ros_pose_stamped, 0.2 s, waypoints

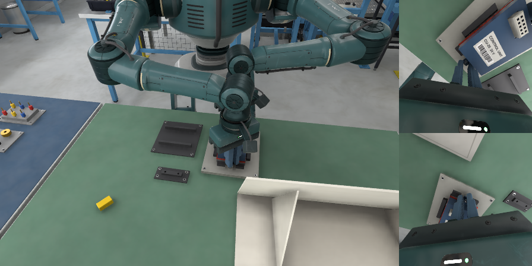R 480 1 892, 1 0 -100, 41 -91 0, 9. L 345 28 892, -1 0 -100, 41 -91 0, 12. Base. Camera 910 -93 1400, -73 2 -68, 6 100 -3
right_pose: {position: {x: 0.4801, y: 0.0012, z: 0.8922}, orientation: {x: 0.978, y: 0.211, z: 0.004, w: 0.001}}
right_gripper: {position: 0.0087}
left_pose: {position: {x: 0.3449, y: 0.0278, z: 0.8922}, orientation: {x: 0.978, y: 0.208, z: -0.003, w: 0.000}}
left_gripper: {position: 0.0121}
base: {forward: 0.0000, left: 0.0000, turn_left: 0.000}

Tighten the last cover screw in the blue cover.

right_pose: {position: {x: 0.4808, y: -0.0009, z: 0.8912}, orientation: {x: 0.997, y: 0.077, z: 0.004, w: 0.002}}
right_gripper: {position: 0.0000}
left_pose: {position: {x: 0.3452, y: 0.0297, z: 0.8911}, orientation: {x: 0.997, y: 0.074, z: -0.003, w: 0.000}}
left_gripper: {position: 0.0000}
base: {forward: -0.0001, left: 0.0000, turn_left: 0.000}
